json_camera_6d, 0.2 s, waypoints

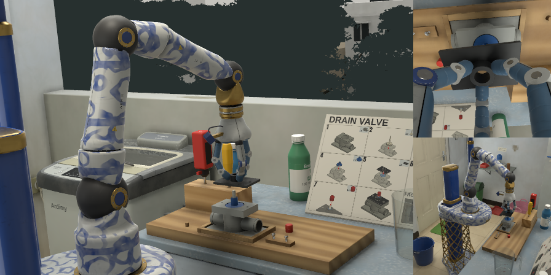R 75 93 1650, 9 97 23, -31 -19 93, 26, tips 0 -21 146, 19 10 146, -18 10 146. Base. Camera 1491, -7 -98 -20
{"arm": {"position": [0.075, 0.093, 1.650], "rotation": [-0.947, 0.151, -0.283, -0.309, -0.191, 0.932], "gripper": 0.026, "thumb": [0.000, -0.021, 0.146], "index": [0.019, 0.010, 0.146], "middle": [-0.018, 0.010, 0.146]}, "base": [0.000, 0.000, 0.000]}

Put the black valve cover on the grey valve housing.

{"arm": {"position": [0.068, 0.115, 1.657], "rotation": [-0.950, 0.141, -0.279, -0.302, -0.192, 0.934], "gripper": 0.011, "thumb": [0.000, -0.010, 0.141], "index": [0.004, 0.003, 0.139], "middle": [-0.003, 0.001, 0.139]}, "base": [0.000, 0.000, 0.000]}
